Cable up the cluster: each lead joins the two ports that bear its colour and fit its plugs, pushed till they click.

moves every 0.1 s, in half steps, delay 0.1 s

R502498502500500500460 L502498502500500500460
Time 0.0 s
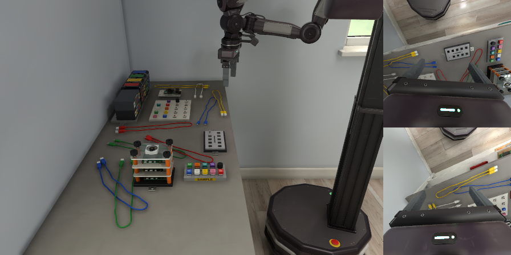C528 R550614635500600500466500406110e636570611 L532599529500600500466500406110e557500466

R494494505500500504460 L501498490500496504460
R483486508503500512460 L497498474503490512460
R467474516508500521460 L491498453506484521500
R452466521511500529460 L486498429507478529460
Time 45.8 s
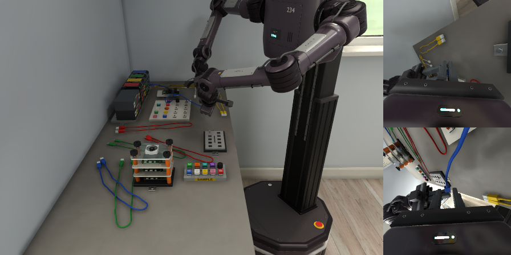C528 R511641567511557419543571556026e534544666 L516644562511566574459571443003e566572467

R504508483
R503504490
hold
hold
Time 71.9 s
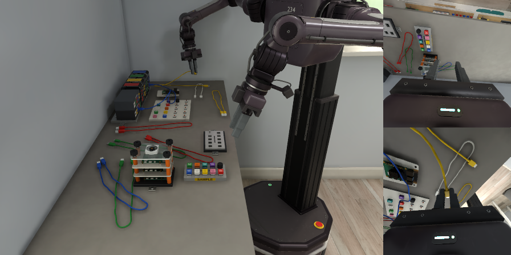C528 R496632664514597481591495542011e554532674 L524601430462593499500499400040e624538427

R454476467502574500500
R452482465502574498500
R448488463502572498500
R446492462504574500500
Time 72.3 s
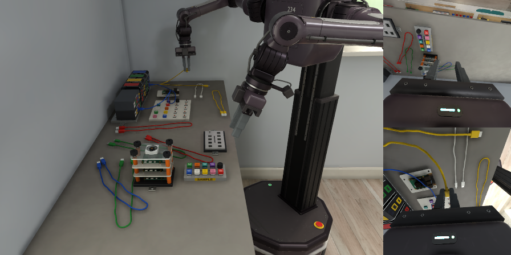C528 R484627655502598479598494480011e552535674 L524601430462593499500499400040e624538427

R446498462504574500500
R446504462502574498500
R442508462502574498500
R438512463502574500500
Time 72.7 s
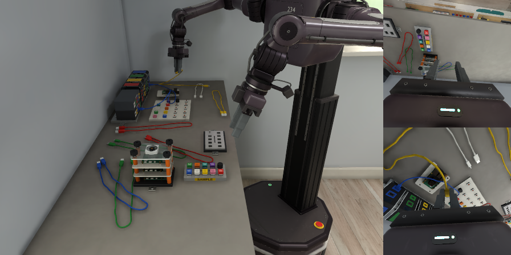C528 R471627647493598483571493430011e545537672 L524601430462593499500499400040e624538427

R431522461502574504500
R428532464503572506500
R420546466505568508500
R416560471505560510500
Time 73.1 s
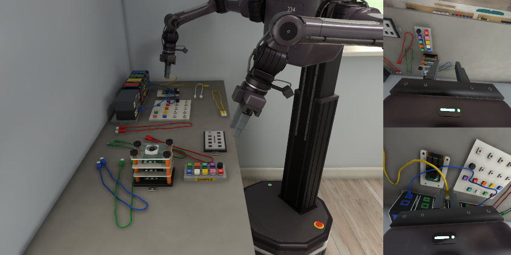C528 R457632640484598490530496405011e536540668 L524601430462593499500499400040e624538427

R425570480505542510500
R441570492503522506500
R460556498500510504500
R476536503
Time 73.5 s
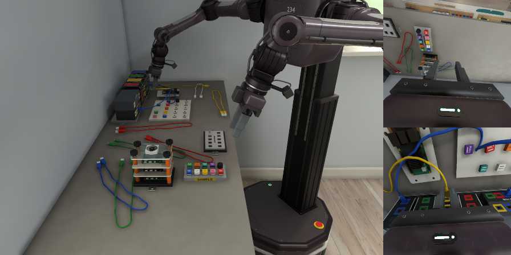C528 R440647635477597500498499400011e521548657 L524601430462593499500499400040e624538427

R492518503
hold
hold
hold
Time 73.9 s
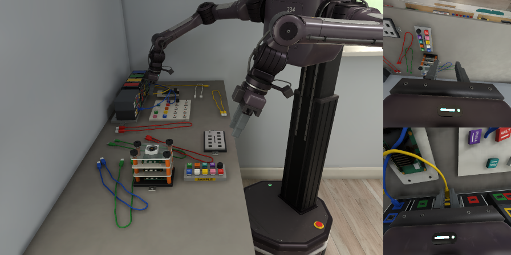C528 R437652635476597500496499400011e518550653 L524601430462593499500499400040e624538427

hold
R498496502502500500500
R494494503
R492492503502500500500
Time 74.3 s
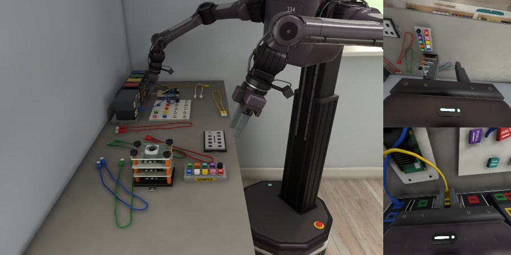C528 R436652636477597501497500400011e517550653 L524601430462593499500499400040e624538427

R492492503
R492494503
R492498501
R492498499
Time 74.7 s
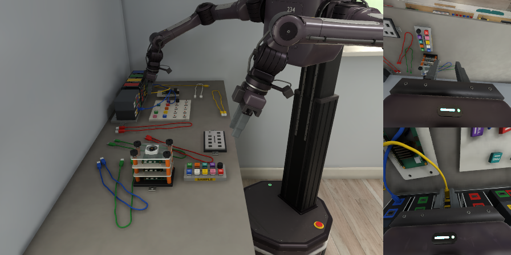C528 R434651636477597501496501400011e516551651 L524601430462593499500499400040e624538427

R492498499
R488498499
R484498500
R480500500
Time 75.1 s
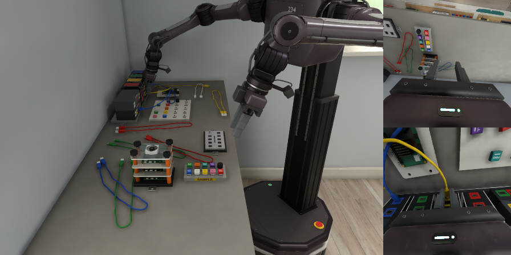C528 R433651636478598501497501400011e514552649 L524601430462593499500499400040e624538427

R478500502
R480498502
R476498503
R470498501
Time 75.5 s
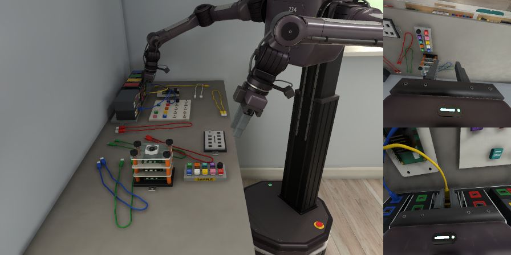C528 R432651636479598502497501400011e513552647 L525601430462593500500499400040e624538427

R466500502
R498504502500500500500
hold
hold
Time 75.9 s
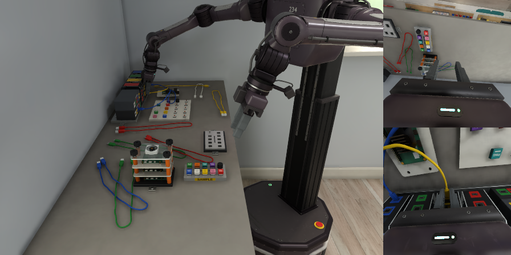C528 R432651636480598501497501400011e512553646 L524601430462593500500499400040e623538427

hold
hold
hold
R500502500
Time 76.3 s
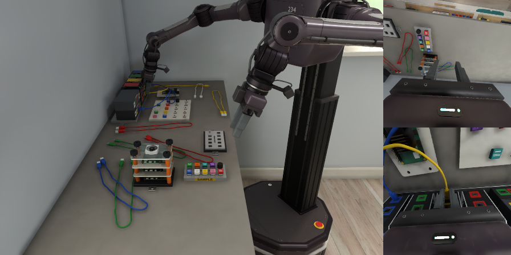C528 R432651636480598501497501400011e512552647 L524601430462593499500499400040e624538427

R504502502
R506502501
hold
hold
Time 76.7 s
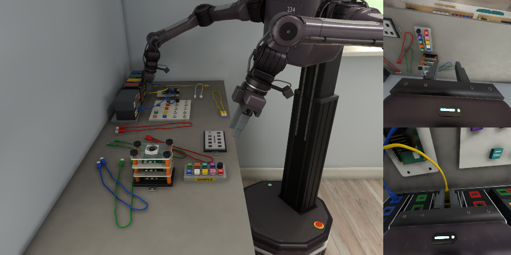C528 R432651636479598501497501400011e513552648 L524601430462593499500499400040e624538427

R506502499500500498510
R506502499500500498505
hold
hold
hold
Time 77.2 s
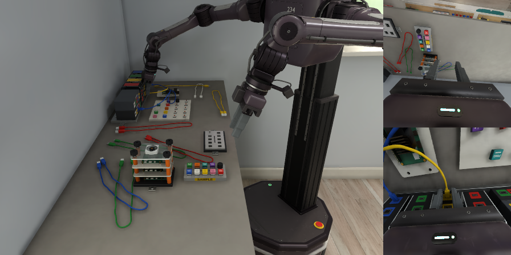C528 R432652636480598501497501400021e513552648 L524601430462593499500499400040e624538427

hold
hold
hold
R506488499
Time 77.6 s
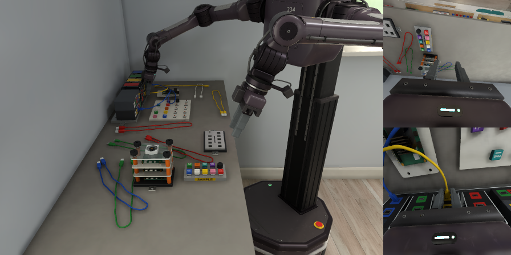C528 R432652636480598501497501400016e513552648 L524601430462593499500499400040e624538427

R508470499
R517448504500490500511
R531430511500474500500
R542428520500456502500
